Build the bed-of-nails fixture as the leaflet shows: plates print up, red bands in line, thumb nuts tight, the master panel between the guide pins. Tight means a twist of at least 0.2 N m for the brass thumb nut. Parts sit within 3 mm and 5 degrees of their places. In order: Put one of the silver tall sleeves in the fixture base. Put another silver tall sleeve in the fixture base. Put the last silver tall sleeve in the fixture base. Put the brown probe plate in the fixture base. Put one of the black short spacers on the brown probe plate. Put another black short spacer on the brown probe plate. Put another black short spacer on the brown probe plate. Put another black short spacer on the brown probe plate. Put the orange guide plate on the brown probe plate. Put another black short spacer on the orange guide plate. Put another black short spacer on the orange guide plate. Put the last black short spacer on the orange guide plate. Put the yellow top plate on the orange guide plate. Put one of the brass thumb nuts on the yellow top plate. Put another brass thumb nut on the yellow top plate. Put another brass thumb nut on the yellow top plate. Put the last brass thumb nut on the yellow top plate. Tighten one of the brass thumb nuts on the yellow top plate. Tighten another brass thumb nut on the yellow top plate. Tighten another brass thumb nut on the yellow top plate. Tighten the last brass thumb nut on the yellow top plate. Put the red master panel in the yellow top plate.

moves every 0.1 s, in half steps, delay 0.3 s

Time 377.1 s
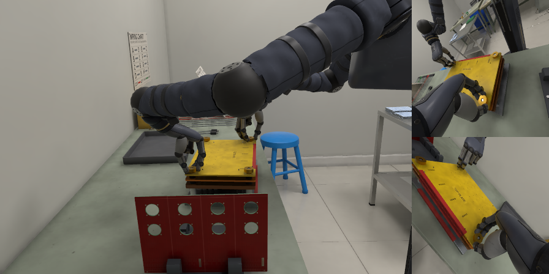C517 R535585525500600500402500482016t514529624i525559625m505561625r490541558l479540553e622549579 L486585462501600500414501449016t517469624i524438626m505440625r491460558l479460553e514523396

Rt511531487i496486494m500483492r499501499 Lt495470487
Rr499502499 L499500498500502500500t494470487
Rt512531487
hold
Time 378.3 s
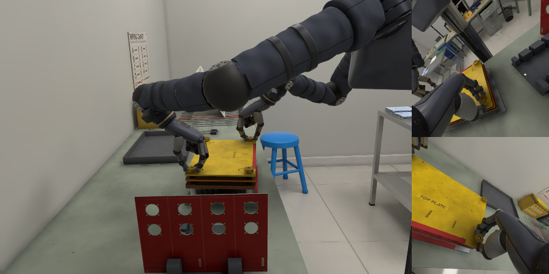C517 R534585525499600499406500533014t509531623i524558625m505561625r490543556l478542551e619558566 L486585462501600500400501499014t514468624i523437626m505441624r490457556l478458551e510523408

Rt508516495i498492497m500491496 Lt499485495i499511497m500505498
Rt499500500i499500500m500500501 Lt501500500i499500500m500501500
Rt499499500i499502500m500502500 Lt501501500i500498500m500499500
Rt499498500i499503500m500503500 Lt500502500i500497500m500497500
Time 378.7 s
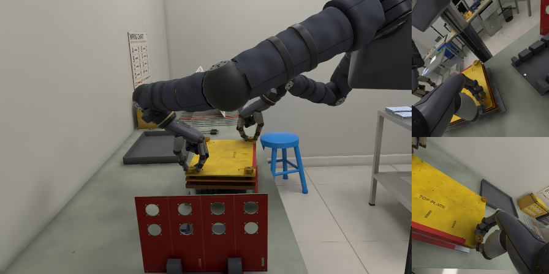C517 R534585525499600500406500534014t510531623i525558625m505561625r490543556l478542551e619558566 L486585462501600500400501499014t513468623i523437626m505441624r490457556l478458551e510523408

Rt500497499i499503499m500504499 Lt500503500i500497500m500496500
Rt502493500i500508500m500507500r500499502l500499501 Lt501507500i500493500m500492500r500501502l500501501
Rt504494501i500510500r501496503l501497503 L500500500500500500500t501507500m501490500r500503503l501503503
Rt505497501i499507500m501504500r500499505l501498505 Lt501505500i500496499r500502506l500501504
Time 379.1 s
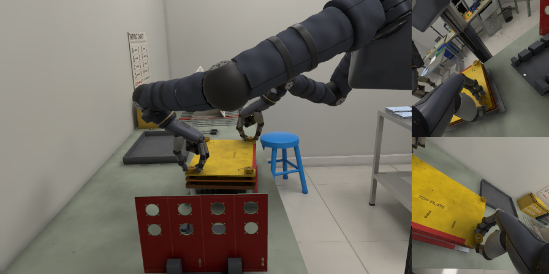C517 R534585525499600500406500534019t509528624i525561625m505563626r490543556l478542551e619558566 L486585462501600500400501499019t513470624i523434626m505439625r490457556l478458551e510523408

Rr500499504 Lt501502500i500498499m501497500r500501504l500501503
Rt502501500i499500500r500501505l500500502 Li501500500r500500503l500499504
R500500500t501501500r500499505l500500502 Lm500500501r500500502l501501504
Li500501500r500500502l501501504
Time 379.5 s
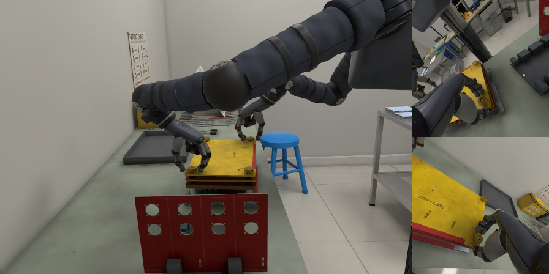C517 R534585525500600500406500534033t512522624i524571625m505570626r490540559l479539554e619558566 L486585462501600500400501500034t514477624i523428626m506429625r490460559l478460554e510523408

R500500500500476500500r500500502e506482528 L500498500r500500502
R500502500500432500500t501500500r500500501l501500502 L500496500r500500502
R501502502500402500500 L501490502r500500502
R503500501500392500500 L501480502
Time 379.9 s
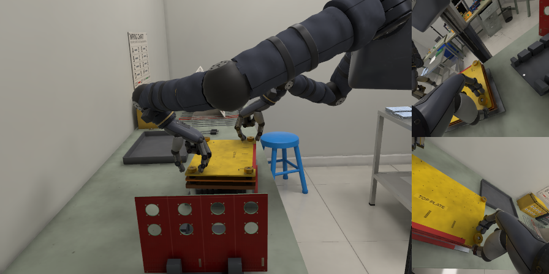C517 R534585525500600500406500534033t514523624i523571625m506570625r490540565l478539557e619558566 L486585462501600500400501499035t514478624i524428626m506429625r490460563l479461558e510523408

R503498497498416501500t500505500i501497500m500495500l500500501 L500474500
R498498501498460501500 L498470496
Ri500497500m500495500 L501476497
R502500499t500504500i500497500m500495500
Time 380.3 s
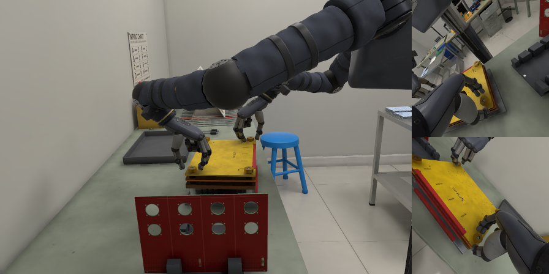C517 R535585525500600501405500470032t515523624i523570625m506570625r490540566l479539559e621546581 L486582462501600500400501500035t514478624i524428625m506428626r490460566l479461560e510522408

Rt500499500i500497500m500495500
Ri500497500m500495500 L500500500
Ri500497501m500499500
Ri500497501
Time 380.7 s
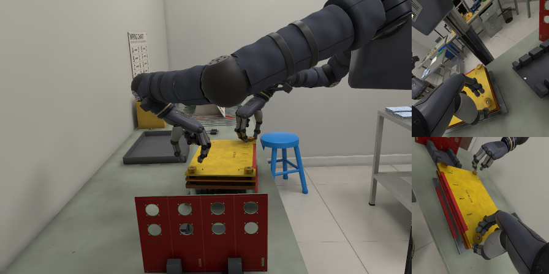C517 R534585525499600500411500454023t515527624i523567625m506564625r490540566l479539559e620543584 L486578462501600500400501499035t514478624i524428625m506428626r490460566l479461560e510521406

Ri500496500
R502502499i500494500m500501500
Rt501506499i500496499m500497499
Rt502519495i499490496m500491496r500500498l500500498
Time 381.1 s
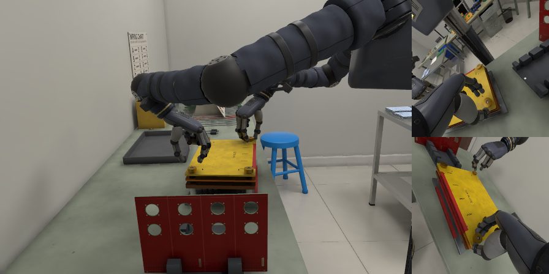C517 R534585525499600500411499454022t515526624i524563626m506562626r490540566l479539559e621543583 L486578462501600500400501499035t514478624i524428625m506428626r490460566l479461560e510521406

R503502501t503530489i497485493m499485493r500500497l501500497
Rt504533487i497483493m499485493
R502500499500504500500t503524492i497487495m499489495r500500497l501501497
R500500500500526500500t503521493i498488496m500490496r500500497
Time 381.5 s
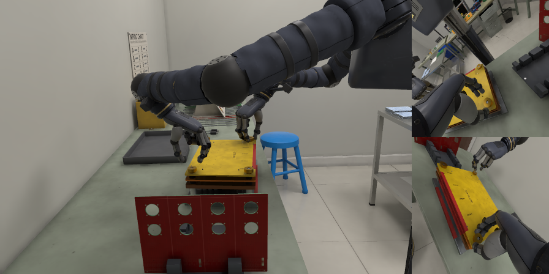C517 R534585525499600500411499454017t515528624i524560625m506560625r490540565l479539558e620543583 L486578462501600500400501499035t514478624i524428625m506428626r490460566l479461560e510521406

R500500500500548500500l500500498
R501500502500558500500t505525491i497487495m500488494r500500497l500500498
R501500502500556500500t507528489i497485494m499486493l500500498
R501500502500534500500t510530488i497484494m499483492r500501497l500501498
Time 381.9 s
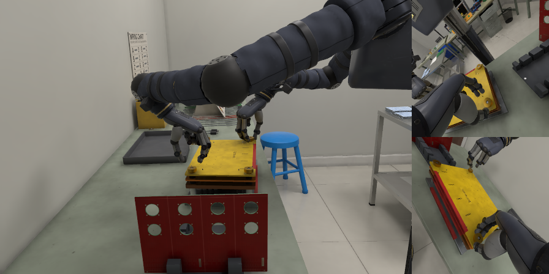C517 R534585525499600500406500466016t512529624i524560625m506560625r490540561l479540555e621545582 L486578462501600500400501499035t514478624i524428625m506428626r490460566l479461560e510521406

R501500502500512500500t513530488i497485494m499482491l500501498
hold
Rt515530488r499501499l500501499
Rt511523492i497489496m498486494
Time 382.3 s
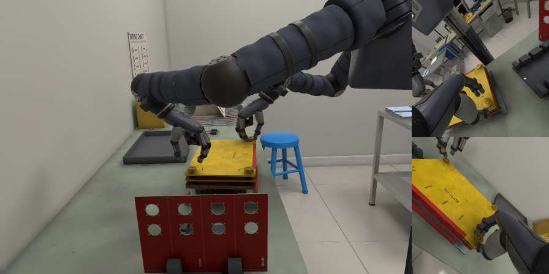C517 R534585525499600500400499497014t508530623i525558625m506561625r490541558l479540552e622552576 L486578462501600500400501499035t514478624i524428625m506428626r490460566l479461560e510521406

Rt504508498i499496499m499495498r500501500
Rt500499500i500501500m500501500r501499501l500499501
R501500502t500498500i500502500m501502500
Rt500497500i500503500m501503500
Rt500496500i500504500m500504500
Rt504493501i500511500m500509500r499500503l500500502
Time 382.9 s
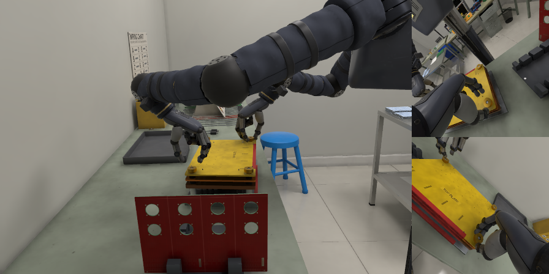C517 R535585525499600500400499497017t508529623i525559625m507562625r490541557l478541551e622552575 L486578462501600500400501499035t514478624i524428625m506428626r490460566l479461560e510521406

Rt505495501i499511500m499509500r499500504l500500503
Rt506498501i499507500m499508500r500499504l500499503
Ri499501500r500499503l501498503
Rm499500500r500500502l501499503
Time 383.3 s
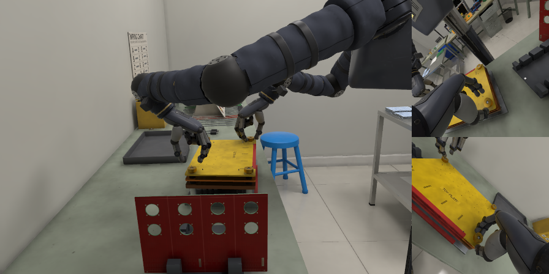C517 R535585525499600500400499498027t508525623i525565625m507567625r491540559l478540553e622552575 L486578462501600500400501499035t514478624i524428625m506428626r490460566l479461560e510521406

Rt501500500m500497500r500500502l501499503
Rt501500500i499501500r500500502
Rr500500502l500500502
Rm500499500
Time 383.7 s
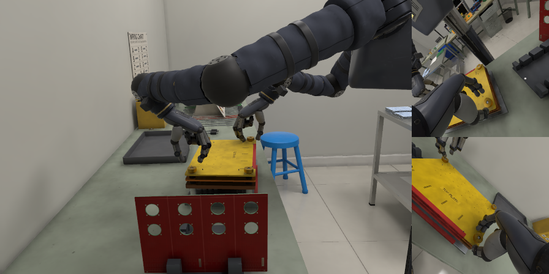C517 R535585525499600500400499498036t514522624i524571625m506575625r490539563l479539557e622552575 L486578462501600500400501499035t514478624i524428625m506428626r490460566l479461560e510521406

Ri500501501r500501501l500501501
hold
hold
R498500501i501502500
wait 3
R500500500502486499500 L500508500501486502500
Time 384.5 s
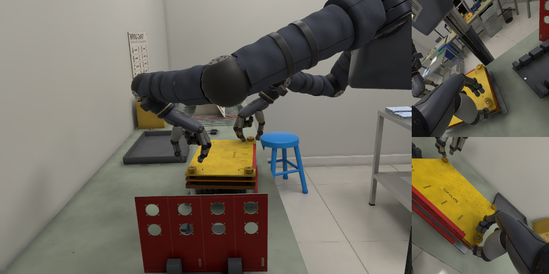C517 R534585525499600500400499498034t515522624i523570626m506571625r490540566l479539560e622552575 L486578462501600500400501499035t514478624i524428625m506428626r490460566l479461560e510521406

R502500499502472499500i500503500 L500516500501470502500e506502480
R502500499500466500500 L499520498500464500500
R499500498500466500500 L499522498500464500500
R500500500500466500500 L500522500500470500500
R500500500499466498500 L500520500500474500500
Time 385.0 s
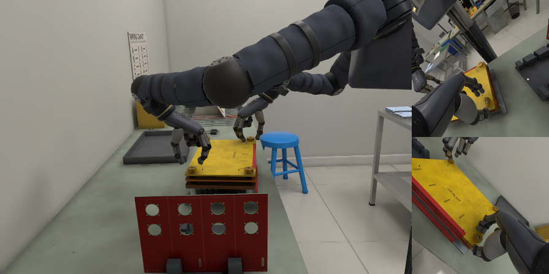C517 R535585525500600501401500487034t515522624i524571625m506571625r490540566l479539560e622550577 L486580462500600500401500488035t514478624i523428625m506428626r490460566l479461560e510521404

R501500502499466498500i500499500e491472524 L500514500500452500500
R500500500498468501500 L500504500501430502500
R500500500498480501500i500498500 L501500497503450501500
R500500500500494500500 L501500497502482499500
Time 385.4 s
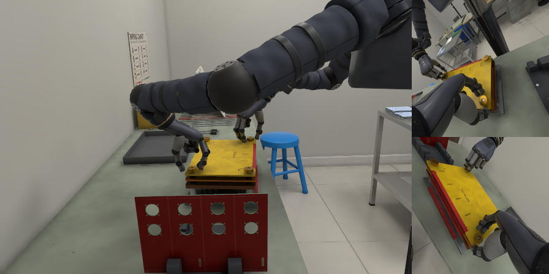C517 R535585525500600501408500462035t515522624i524573625m506571625r490540566l479539560e621545582 L486584462500600500406500465035t514478624i523428625m506428626r490460566l479461560e512523400

hold
Rt500504500i500496500m500496500 Lt501497500i500504500m500505499
Rt500505500i500495500m500495500 L499500503t501496501m500505500
Rm500495500 Li500504500m501500500
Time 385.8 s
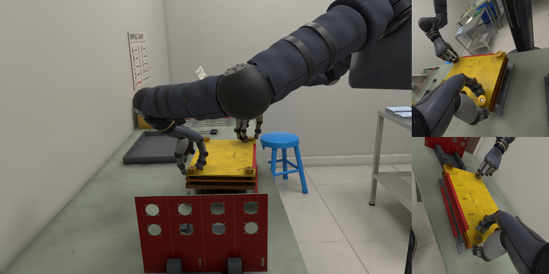C517 R535585525500600500415500448034t515522624i524571625m506571625r490540566l479539560e620541585 L486585461500600500424500436035t514478624i523428625m506428625r490460566l479461560e516524392

Rt500499500i500495500m500495500 Lt500496500i500504500m500497500
Rt500499500i500495500m500495500 Lt500495500i500504500m500497500
R500500500i500495500m500495500 Lt500499500i500504500
Ri500495500m500495500 Lt500498500i500501500m500501500
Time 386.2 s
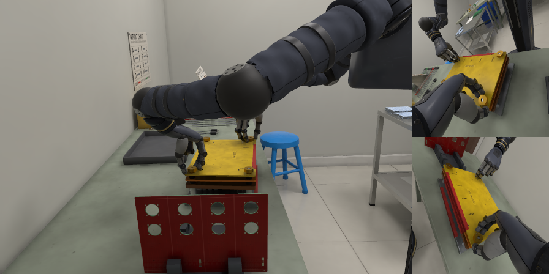C517 R535585525500600500415500448026t515526625i524567625m506567625r490540566l479539560e620541585 L486585462500600500423500436028t515475625i523432625m506432625r490460566l479461560e516524392

Rt500502500i500499500m500499500 Lt500492498i500503499m500504499r500499499l500500499
Rt502518495i499493497m500493496r500500498l500500499 Lt500491498i499504499m500505499r500499498
Rt504533488i497485494m499486493r500500497l500500497 Ll500499498
Rt505540481i497480491m499481489l501500497 Lt501493499i499505499r500500498
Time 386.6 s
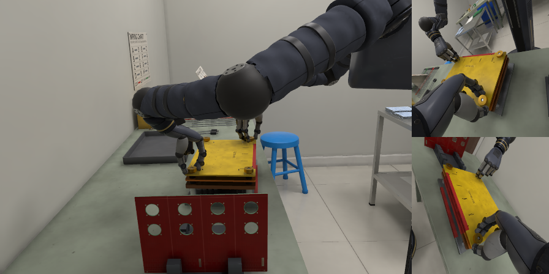C517 R534585525500600500415500448022t515525625i524562626m506562626r490540566l479539560e620541585 L486585462500600500423500436026t515474625i524435626m506430625r490460566l479461560e516524392

Rt505538482r500500497 Lt501492498i500506499m500502500l501499498
Rt505538482i496479492m499480490r500500497l501501498 Lt501491497i500507498m500503499r500500498
Rt505538481i494480492l500500498 Lt501489497i499508498m500503499
Ri494481492r500500497l500500498 Lt501488497m500503499l500500499
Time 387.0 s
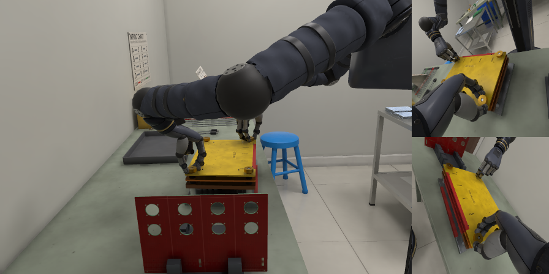C517 R535585525500600500415500448015t515530623i525560625m507561624r490540563l479539557e620541585 L486585462500600500423500436020t515469624i523435625m506434624r490459563l478460558e516524392

Rl500500498 Lt501487496i498509497
Ri496480491r500500497l500501498 Lt501486496m500503500r500499499l500500499
R500500500500506500500 L500500500500504500500t502484495i499510497m500503499
R500500500500530500500r499501498l500501498 L500500500500528500500t502483495i499511497m500504499
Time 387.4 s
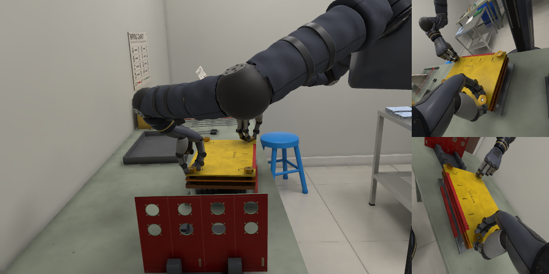C517 R535585525500600500415500448015t514530624i524559625m506560625r490540560l479539555e620541585 L486585462500600500423500436018t515469624i524436625m506437624r490459562l479460556e516524392

R500500500500554500500 L500500500500554500500t502482494m500504498r500500499l500500499
R499500503500566500500 L503500501500566500500t501482494i498512497m500505498e476494554
R499500503502564499500t511538481m499478488r500501499l500501499 L503500501498564501500t499481493i497513496m500505498
R500500504502542499500 L502500499498542501500
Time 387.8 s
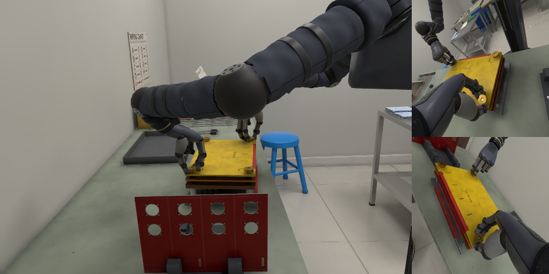C517 R535585525500600500408500462015t512531623i524559625m506561625r490541557l479541552e621543583 L486585462500600501415500448016t516468624i524436625m506437624r490459561l479460555e515524394

Rt516538481r500502499 Lt495479492i498514495m500505498r500500499
Lt493478492
L501500497t493477491i499515495m500506497l501500499
Rt514529489i497485494m499483492 Lt495482494i499511497m501505498l500500499
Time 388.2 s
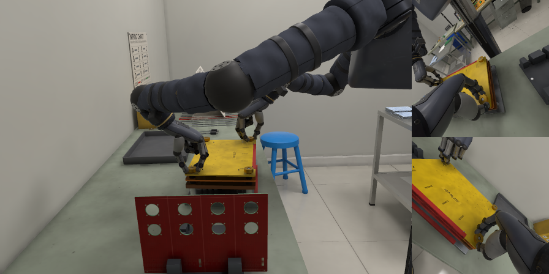C517 R535585525500600500400500497013t506531623i524558625m506561625r490542556l478542551e621551576 L486585462500600500402500482016t521468624i523436626m505439624r490459560l478460555e511523404

Rt505511498i499495499m500494498 Lt498494498i499504499m500502499l500499500
Rt500499500i500501500m500501500 Lt501501500i499499500m500499500l500500501
Rt500498500i500502500m500502500 Lt501502500i499497500m500498500
R501500502t500497499i500503499m500503499 Lt500503500i500496500m500497500
R501500502500500500500t500497500i500503500m500504500 Lt500504500i500496500m500496500
Rt504493501i500510500m500508500r500499502l500498504 Lt497507500i500494500m500494501r500500502l500500502
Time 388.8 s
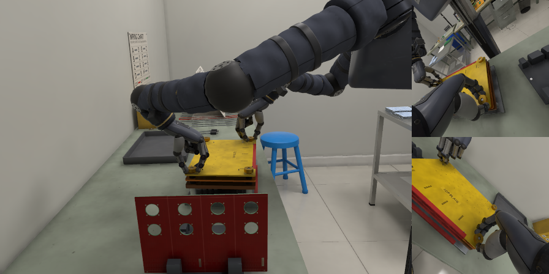C517 R535585525500600500400500498016t506530623i524559625m506562626r490543556l478542551e621551576 L486585462500600500402500482017t521469624i524436626m505437624r490459559l478459554e511523404

Rt506494501i499510500m500506500r500498506l500499503 Lt496506500i500494500m501495501r500501505l501501503
Rt507496501i500507500r500499504l501498506 Lt495504500i500495500
Ri500502500r500497504l501500503 Li500499500r500501503l501501502
Rr500498504l500500503 Li500501500r500500502l500500502
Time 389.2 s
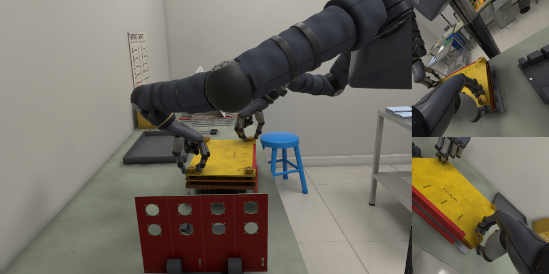C517 R535585525500600500400500498026t507526623i524565625m506568625r490543556l478541552e621551576 L486585462500600500402500482027t520473624i523431625m505432624r490459560l478460555e511523404

R499498498t501501500l500500502 L500498500
R499492498t501501500 L500492500
R500474500r500501502 L500474500i500501500
R502460499l501500501 L500458500
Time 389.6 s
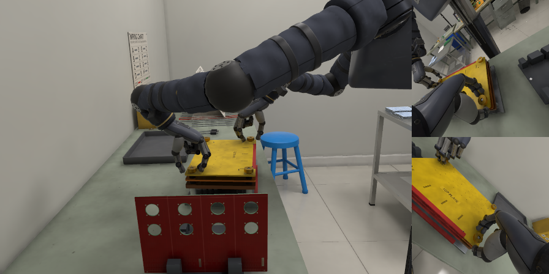C517 R535585525500600500400500498035t514522624i524571625m506571625r490539563l478540557e621551576 L486585462500600500402500482034t516477624i523427625m506429625r490460565l479461558e511523404

R502470499 L502468499
Rl500499501 L502490499
hold
hold
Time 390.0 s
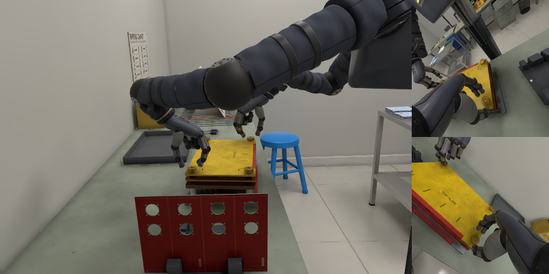C517 R535580525500600500400500498034t515522624i524571625m506571625r490540565l478540559e620550577 L486580462500600500402500482033t516477624i523429625m506429625r490460566l479461559e511521403

hold
hold
Lt499501501i500498501m500499501
Lt499508502i500490502m500494502r500501505l500501501
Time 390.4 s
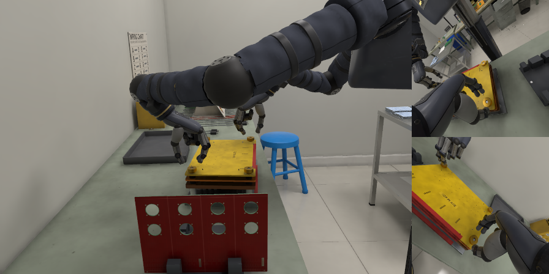C517 R535579525500600500400500498034t515522624i524571625m506571625r490540566l478539560e619549577 L486578462500600500402500482033t516477624i523429625m506429625r490460566l479461559e511521403

Lt499520501i499478501m500483502r499498527l502503513
Lt500529499i498474499m499476501r497473550l499491538
Lt500526497i498477497m498475500r496446549l493458547
Lm498480498r498437527l491438529
Li499494498m499489498r500463506l492448505
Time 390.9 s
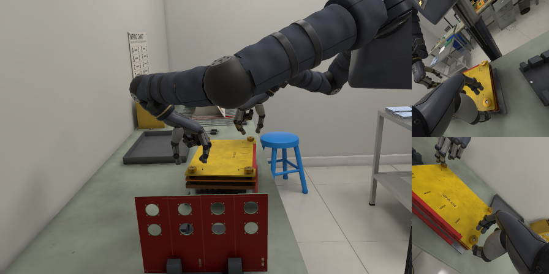C517 R535579525500600500400500498034t515522624i524571625m506571625r490540566l478539560e619549577 L486578462500600500402500482060t515491626i523413627m506418627r490461583l480464568e511521403

Lr501483498l499474494
Lr500493498l501489495
Lr500495499
Le491480500
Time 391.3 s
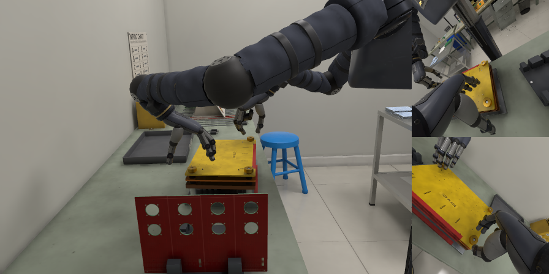C517 R535579525500600500400500498034t515522624i524571625m506571625r490540566l478539560e619549577 L486578462500600500402500482096t515511623i521395624m504394625r487399623l470403606e511521403

Le489464494
Le486460498
Le488462499
Le488462503
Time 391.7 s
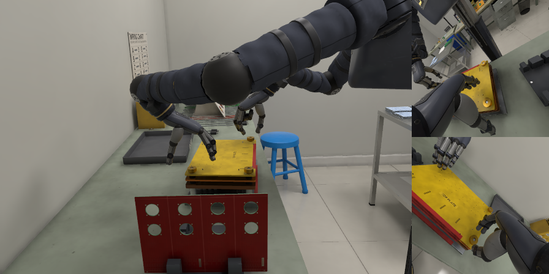C517 R535579525500600500400500498034t515522624i524571625m506571625r490540566l478539560e619550577 L486578462500600500402500482096t515512623i521394624m504394625r487393621l472396602e510519403

Le489462505
Le488462508
Le490462507
Le490464511
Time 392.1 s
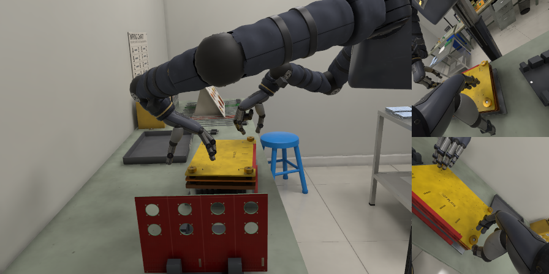C517 R535578525500600500400500498034t515522624i524571625m506571625r490540566l478539560e619549577 L486578462500600500402500482096t515512623i521394624m504394625r487393621l472396602e507511402

R500498500 Le490466513
Le491466515
Le493468514
hold
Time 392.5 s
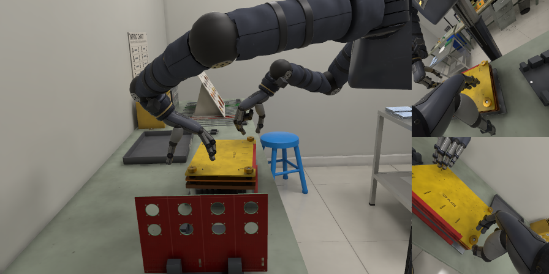C517 R535579525500600500400500498034t515522624i524571625m506571625r490540566l478539560e619550577 L486578462500600500402500482096t515512623i521394624m504394625r487393621l472396602e505502404

hold
hold
hold
hold
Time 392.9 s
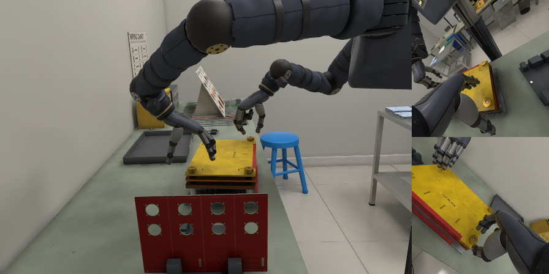C517 R535578525500600500400500498034t515522624i524571625m506571625r490540566l478539560e619550577 L486578462500600500402500482096t515512623i521394624m504394625r487393621l472396602e504496406

L500500500
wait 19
R504488498t500504500i500496500m501496500 L500488491500496500500t500489501i500512501m500507500r500507500l500504502
R508474494 L503478481500488500500t500483501i500517501m500512500r500512500l500508504
R523456483t500504500m500496500 L504478470500468500500t500485501i500515501m500512500r500512500
R540442471t500503500i500496500m500495500 L506480460500450500500t500487500i500513500m500512500r500512500e524484426
R548440465t500503500 L506484456500442500500t500487500i500513500m500512500r500512500l501508503e533482417
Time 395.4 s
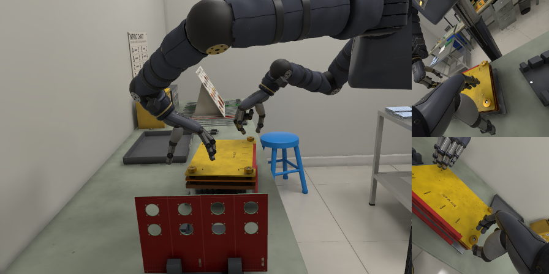C517 R535578525500600500400500498032t515523624i524571625m506570625r490540566l478539560e619549577 L486578461500600500402500481096t515509624i521397625m504395625r487395621l472397603e504496405

R548444465502498499500t500503500i500496500m500495500 L505486458500440500500t500487500i500512500m500512500r500512500l501515503e537490420
R537458475t500503500i500496500m500495500 L505488463502440499500t500488500i500512500m500512500r500512500l500519502e540492423
R522476486t500503500i500496500m500495500 L504490465502440499500t500491500i500512500m500512500r500512500l500514501
R510488493499500498500t500503500i500496500m500495500 L502490466500440500500t500492500i500512500m500512500r500512500l500512500
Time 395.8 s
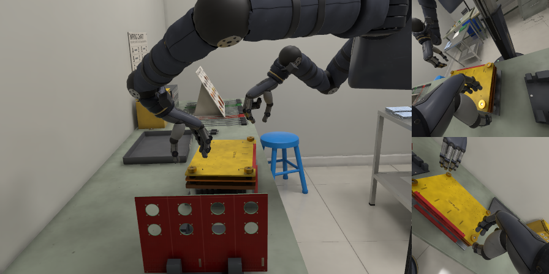C517 R542566520499600500400499498022t515528624i524565625m506564625r490540566l478539560e617548577 L487573453500600500413500450060t515490624i521418625m504412625r487412621l472405607e509492390

Rt500504500i500496500m500495500 L504492465500440500500t500491500i500505500m500512500r500512500l500512500
Rt500504500i500496500m500495500 L505492467500440500500t500492500i500504500m500507500r500507500l500506500
Rt500504500i500496500m500495500 L506492469500440500500t501491498i500506499m500503499r500506500l500505500
Rt500504500i500496500m500495500 L504492470500440500500t500499500i500502500m500503500
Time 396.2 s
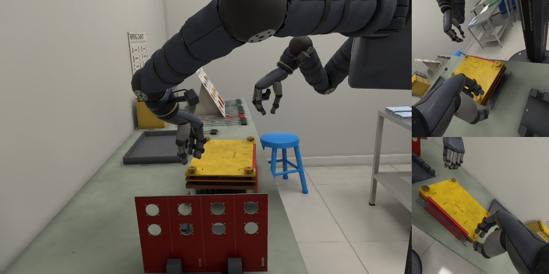C517 R548560516500600500400500497013t515531624i524561625m506558625r490540566l478539560e614548576 L488571445500600500445500416032t515477624i521433625m504427625r487427622l472426609e519491374

Rt500504500i500496500 L504494470500440500500t501492498i500504499m500503499
Rt500504500i500495500 L505494472500440500500t502481493i500509497m500507498
Rt500504500i500496500 L503492472500440500500t500499500i500501500m500501500
Rt500504500 L503492472500440500500t499508502i500495501
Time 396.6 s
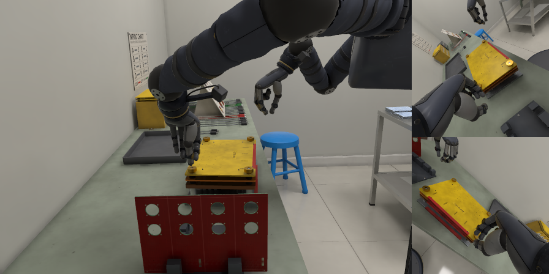C517 R548560516500600500400500497003t515536624i524556625m506552625r490540566l478539560e613548575 L489569438500600500488500401016t515468623i521439625m504435625r487436622l472434609e532492361

Rt500503499i499498499m500498499 L505492472500440500500t499512504
Rt502517493i497491496m499492495r500500498l501501498 L505494472500440500500e551508477
Rt504531484i495484493m498485491r500500497 L503494472500440500500e546512480
Rt503525488i497488495m498488493r500500497l501501497e500494504 L503492472500440500500
